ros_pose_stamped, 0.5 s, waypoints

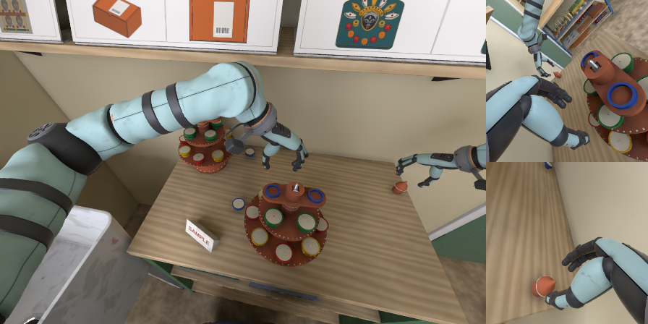R 563 -474 836, 0 0 -100, 77 64 0, 45, tips 12 10 105, 18 68 106, 3 68 105. L 474 -63 973, 3 -1 -100, -5 100 -1, 50, tips 12 -8 105, 18 -71 106, 4 -70 105. Base. Camera 193 3 1290, 67 5 -74, 6 -100 -1
right_pose: {position: {x: 0.5626, y: -0.4741, z: 0.8360}, orientation: {x: 0.422, y: 0.907, z: 0.001, w: 0.000}}
right_gripper: {position: 0.0452}
right_thumb: {thumb_x: 0.0125, thumb_y: 0.0103, thumb_z: 0.1047}
right_index: {index_x: 0.0177, index_y: 0.0681, index_z: 0.1056}
right_middle: {middle_x: 0.0031, middle_y: 0.0681, middle_z: 0.1050}
left_pose: {position: {x: 0.4735, y: -0.0632, z: 0.9732}, orientation: {x: -0.023, y: 1.000, z: -0.003, w: 0.017}}
left_gripper: {position: 0.0496}
left_thumb: {thumb_x: 0.0124, thumb_y: -0.0082, thumb_z: 0.1047}
left_index: {index_x: 0.0183, index_y: -0.0705, index_z: 0.1059}
left_middle: {middle_x: 0.0040, middle_y: -0.0704, middle_z: 0.1053}
base: {forward: 0.0000, left: 0.0000, turn_left: 0.000}

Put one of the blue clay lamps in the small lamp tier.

right_pose: {position: {x: 0.5624, y: -0.4743, z: 0.8361}, orientation: {x: 0.422, y: 0.906, z: 0.001, w: 0.000}}
right_gripper: {position: 0.0455}
right_thumb: {thumb_x: 0.0126, thumb_y: 0.0097, thumb_z: 0.1046}
right_index: {index_x: 0.0177, index_y: 0.0686, index_z: 0.1055}
right_middle: {middle_x: 0.0031, middle_y: 0.0682, middle_z: 0.1049}
left_pose: {position: {x: 0.5980, y: -0.0183, z: 0.8935}, orientation: {x: -0.304, y: 0.950, z: 0.018, w: 0.065}}
left_thumb: {thumb_x: 0.0125, thumb_y: -0.0083, thumb_z: 0.1047}
left_index: {index_x: 0.0183, index_y: -0.0707, index_z: 0.1059}
left_middle: {middle_x: 0.0040, middle_y: -0.0706, middle_z: 0.1054}
base: {forward: 0.0001, left: 0.0001, turn_left: 0.000}
